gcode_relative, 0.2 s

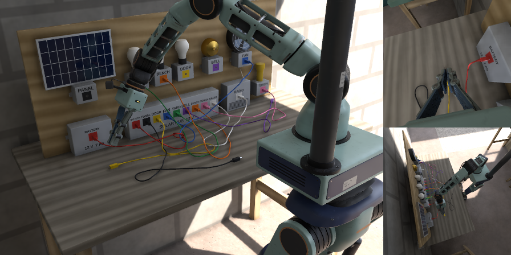R 558 373 95, 0 50 -86, 100 1 0, 4. Base. Camera -566 803 684, 75 -50 -43, -56 -83 -3

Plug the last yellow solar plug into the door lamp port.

G91 G1 X-8.7 Y3.5 Z-29.2 A0.3 B0.5 C0.5 S31.2
